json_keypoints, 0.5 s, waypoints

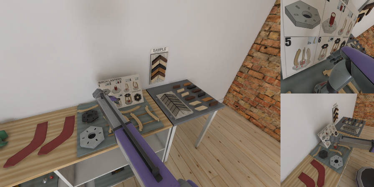R 881 -16 118, 0 0 -100, 42 -91 0, 79, tips 15 1 122, 21 94 122, 4 95 123, -12 95 120, -28 94 102. Base. Head -27 37. Camera 34 131 869, 71 -37 -60, -46 -89 0
{"arm": {"points": [880.8, -16.7, 238.0, 860.4, 28.3, 118.1, 901.5, -61.3, 118.0], "thumb": [15.3, 0.8, 121.8], "index": [21.1, 94.2, 121.8], "middle": [4.1, 94.6, 123.0], "ring": [-12.2, 95.1, 119.7], "little": [-27.9, 94.3, 102.2]}, "base": [0.0, 0.0, 0.000], "head": [-0.476, 0.645]}

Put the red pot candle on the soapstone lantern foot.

{"arm": {"points": [825.4, -14.4, 238.5, 804.9, 30.8, 118.6, 846.2, -59.1, 118.4], "thumb": [15.5, 0.8, 121.7], "index": [21.1, 94.2, 122.1], "middle": [4.1, 94.4, 123.0], "ring": [-12.3, 95.8, 119.7], "little": [-27.9, 94.4, 102.6]}}
